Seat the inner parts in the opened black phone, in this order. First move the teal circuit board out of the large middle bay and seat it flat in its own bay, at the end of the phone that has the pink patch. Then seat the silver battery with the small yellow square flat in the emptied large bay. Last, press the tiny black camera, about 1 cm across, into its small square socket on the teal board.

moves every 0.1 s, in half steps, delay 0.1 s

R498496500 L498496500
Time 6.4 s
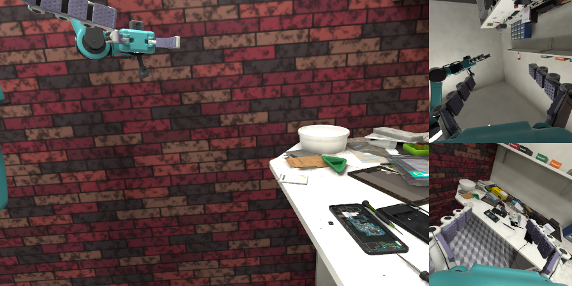C516 R482479323584529545550486415116e378384314 L468480404542507409590512542116e398397439

R498500500 L498500500
R498508500e504512500 L498508500e502514500
R498520500e504526498 L498522500e502526500
R498536498e502540500 L498536498e502540500
R498548498e508552498 L498548498e506552502
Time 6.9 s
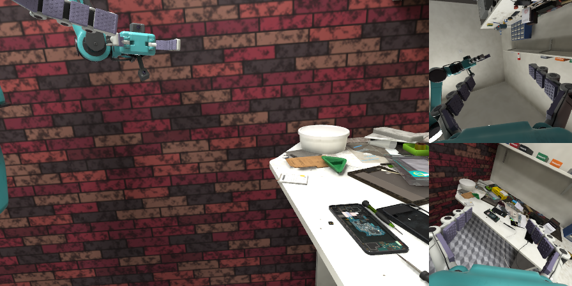C516 R482481324584529545550486415116e379385314 L468482404542507409590512542116e399398439

R498562498e516562493 L498560498e508564504
R498566500e516566495 L498566500e510570505
R498566500e514568495 L498566500e508570504
R498564500e510566497 L496566500e506568504
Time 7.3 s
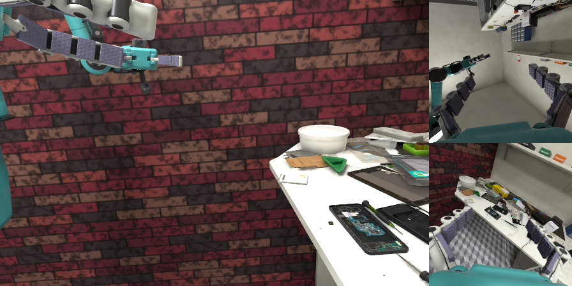C516 R482490323584529545550486415116e380393314 L468490404542507409590512542116e399407440

R496558500e506562498 L496558500e504564502
R496560500e508564498 L496560500e504564502
R498560500e504564498 L498560500e502564500
R498560498e506564498 L498560500e504564502
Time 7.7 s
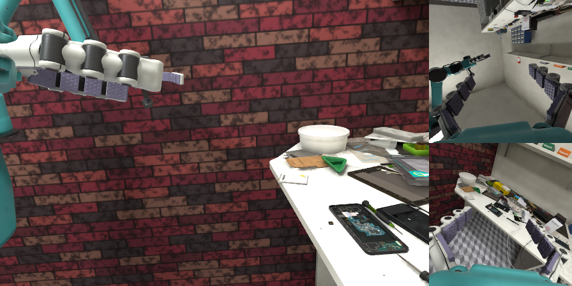C516 R482501324584529545550486415116e380403314 L468502404542507409590512542116e400417440

R498560498e506562498 L498560498e504564500
R498554498e502560500 L498554498e502560500
R498556500e502562500 L498556498e502562500
R498558500e502562500 L498558500e500562500
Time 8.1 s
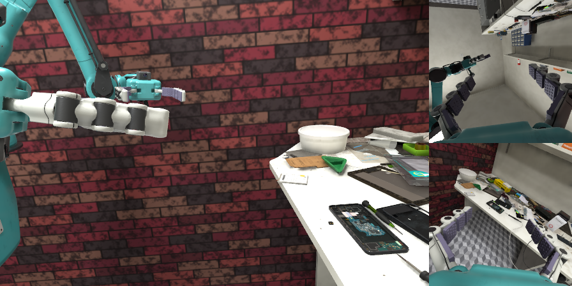C516 R482510323584529545550486415116e381413313 L468511404542507409590512542116e400426440

R498556500e504560500 L498556500e502560500
R498554500e506558498 L498554500e502558502
R498554500e502558500 L498552500e502558500
R498554500e500560500 L498554500e500560500
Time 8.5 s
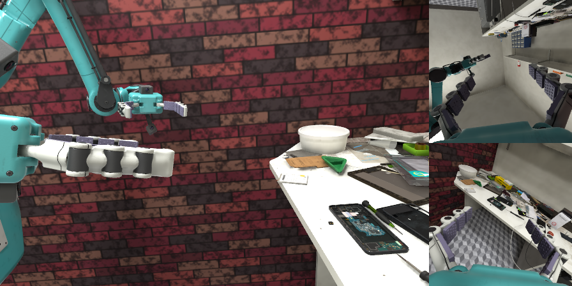C516 R482519323584529545550486415116e381422314 L468519404542507409590512542116e400435440

R498552500e494560502 L498552500e496558496
R498542498e486554505 L498544500e492552494
R498530498e488540505 L498530498e494538494
hold
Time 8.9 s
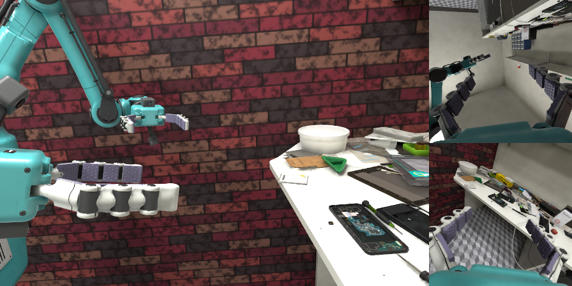C516 R482528323584529545551486415116e380431314 L468528404542507409590512542116e399444440

hold
hold
hold
hold
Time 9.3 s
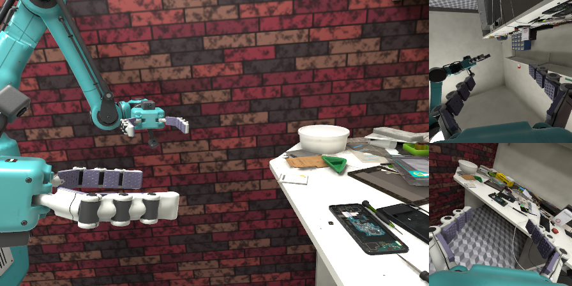C516 R482529323584529545550486415116e378433315 L468530404542507409590512542116e398446439

R498498500
hold
L502500500502500500500
L516504495510500497500
L533510490522502495475
L559520482537504490500
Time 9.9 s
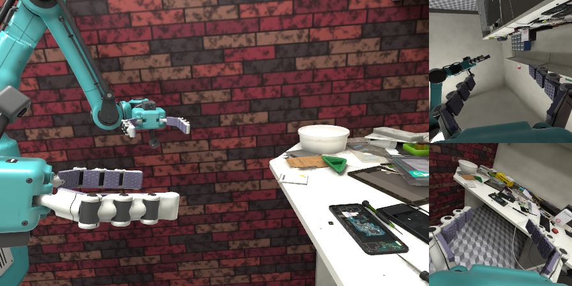C516 R482529323584529545550486415116e378434315 L469530404542509410590511542116e398446439

L581528475551504487460
L596534472563508482461
L606536469569510478460
L608534469573514476500
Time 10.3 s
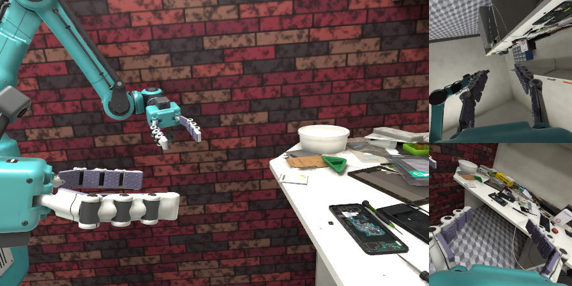C516 R482529323584529545550486415116e378434315 L481535400540529413592493540063e397444433

L608534469573518474462
L606532471572520472500
L604530472572524470500
L603528474570526470500
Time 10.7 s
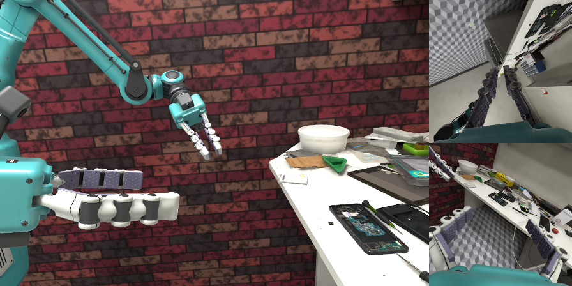C516 R482529323584529545550486415116e378434315 L498541396538555425592468523017e398443426

L601528474570528468500
L601526474568530468500
L599524474566532468500
L597522474566534468500
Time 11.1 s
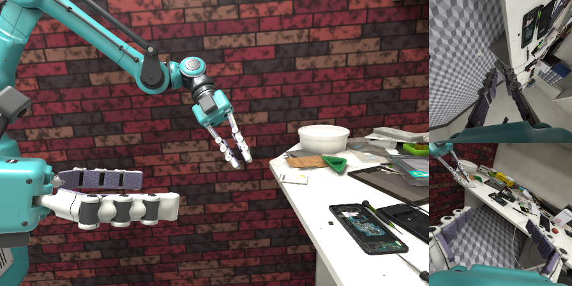C516 R482529323584529545550486415116e378434315 L512545392537571441588452497017e402445420

L595522474566536468500
L595520474564538468500
L593518474564538468500
L592518472562540468500
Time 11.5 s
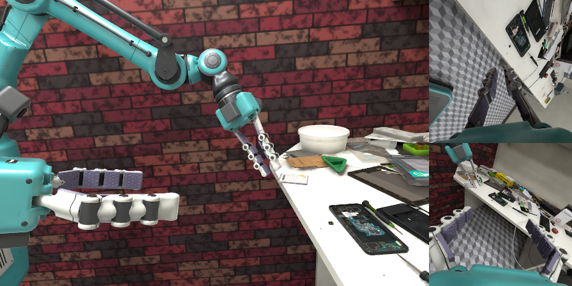C516 R482529323584529545550486415116e378433315 L529550387541583462573445459017e408450414

L590516472562542470500
L590516472562542470500
L591516474560542470500
L588518473560544470500
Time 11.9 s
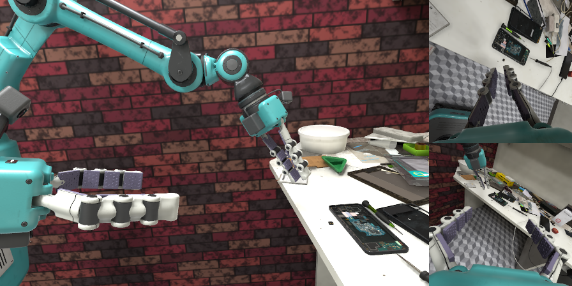C516 R482529323584529545550486415116e378433315 L543553383548585480552454428017e415456408

L587522473560544470500
L586530471560546470500
L584538471558544470500
L577544473555540475500
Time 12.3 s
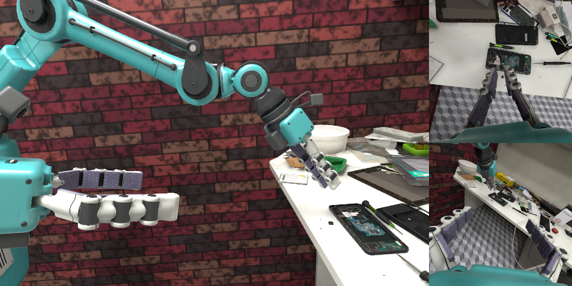C516 R482529323584529545550486415116e378433315 L557557379558581494527474407017e422466401

L565544478547536477500
L547538483535528484500
L531530488525520486500
L518522495
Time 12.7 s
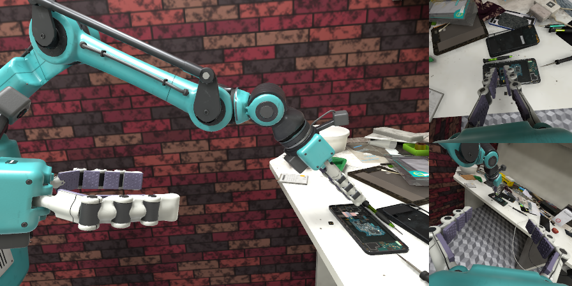C516 R482529323584529545550486415116e378433315 L567564375566575501507496400017e428477397

L508516498
hold
L498504502
hold
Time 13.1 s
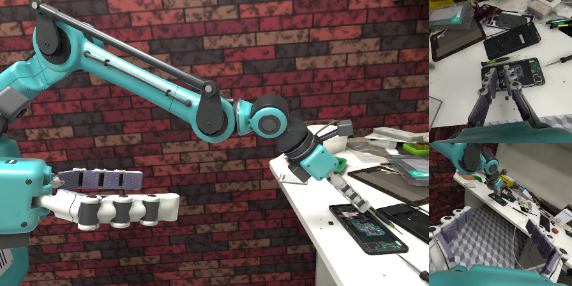C516 R482529323584529545550486415116e378433315 L569566374568573502503500400017e430481396

hold
L498498502
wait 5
L498494502
L496492502
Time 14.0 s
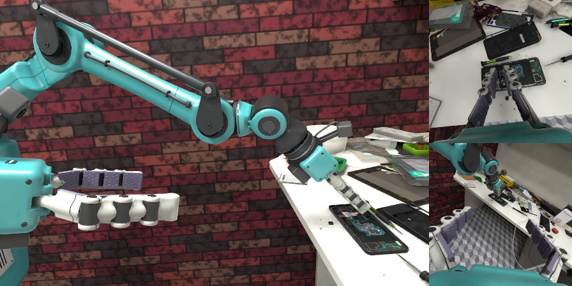C516 R482529323584529545550486415116e378433315 L569567374568573502503500400017e430481396

hold
hold
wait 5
L498506500
L498518502
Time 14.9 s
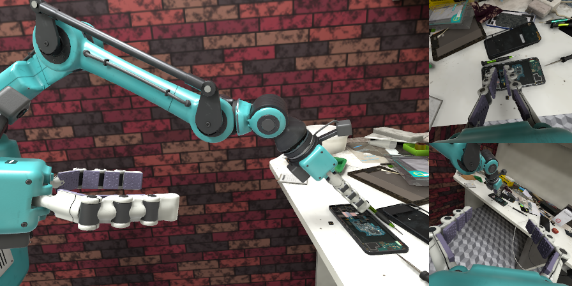C516 R482529323584529545550486415116e378433315 L568566374568573502503500400017e430480396

L498526502
L500528502
L500522502
L498516502
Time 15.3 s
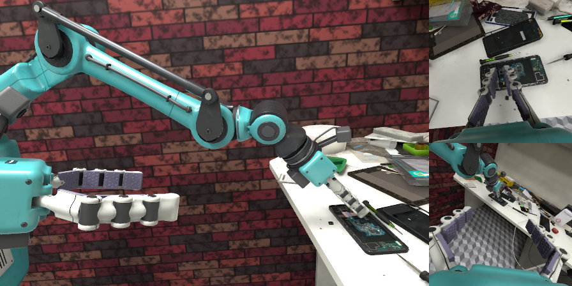C516 R482529323584529545550486415116e378433315 L568569374568573502503500400017e431482395

L498510500
hold
hold
hold
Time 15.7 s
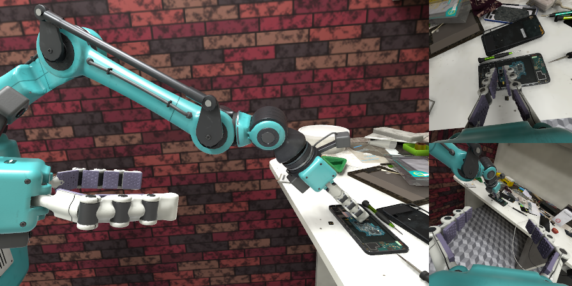C516 R482529323584529545550486415116e378433315 L568572374569573502503500400017e431484395

L498504502
L498504502500500502492
hold
hold
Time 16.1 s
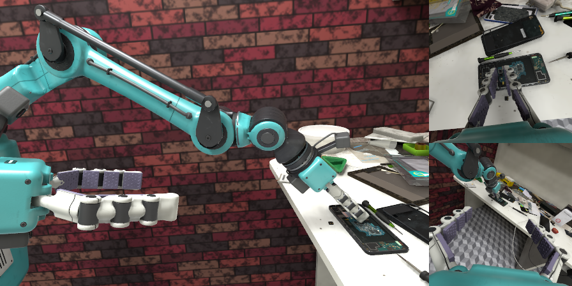C516 R482529323584529545550486415116e378434315 L568572374569573502503500400017e431484395

hold
hold
hold
L500504502502500502497
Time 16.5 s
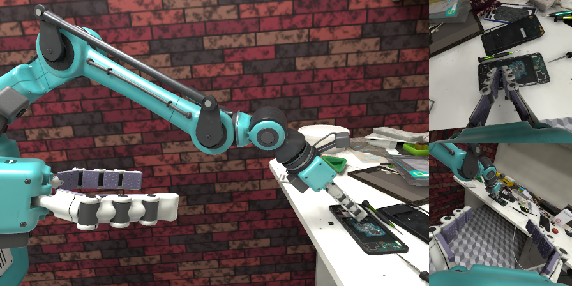C516 R482529323584529545550486415116e378434315 L568572374569573502503500400009e431484395

hold
hold
hold
L500498502500498500500
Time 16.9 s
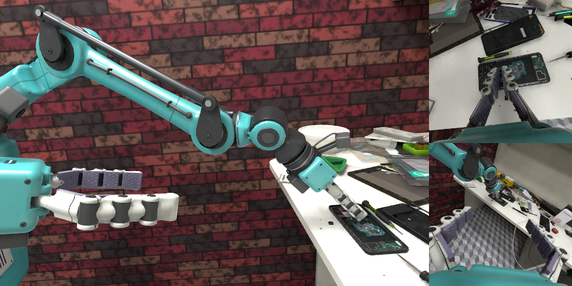C516 R482529323584529545550486415116e378434315 L568572374568573503503500400008e431484395

L498492502500494500500
L496484502498486500500
L494480502498478500500
L490476503498470500500
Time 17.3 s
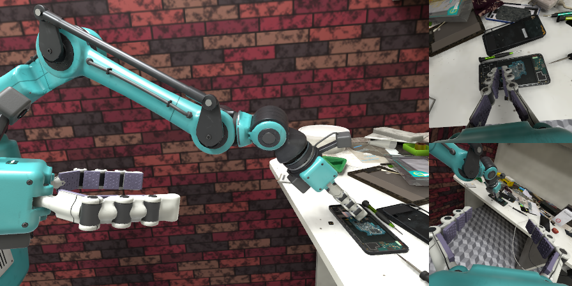C516 R482529323584529545550486415116e378434315 L568571375568573505507500400008e431484395

L488478503498462500500
L486484505498456500500
L486488505498454500500
L484492503498454500500
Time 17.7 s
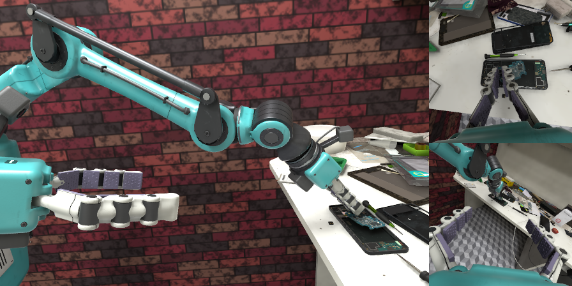C516 R482529323584529545550486415116e378433315 L567569375566574515524499403008e430484392

L484494505498454500500
L486498503498456498500
L486502503498458498500
L488506505498466498500
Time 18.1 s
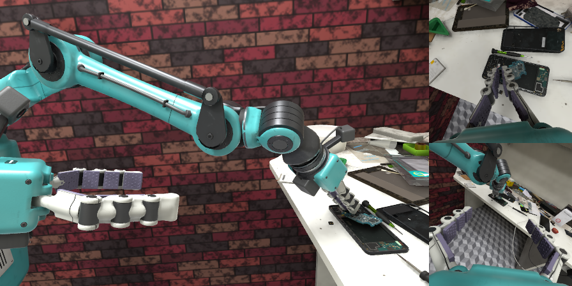C516 R482529323584529545550486415116e378433315 L565569375560574531549498413008e431488388

L490510503500474500500
L494510502500484500500
L496510502
L498508502500496500500
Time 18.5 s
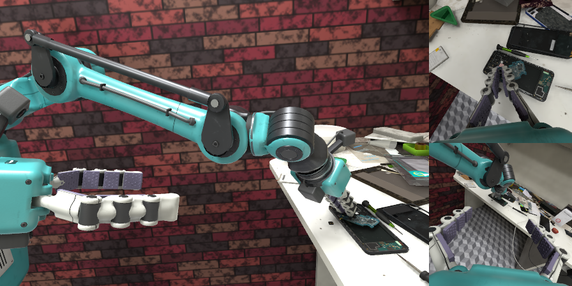C516 R482529323584529545550486415116e378433315 L563570375555574539560497420008e432494385

L498506502
hold
hold
hold
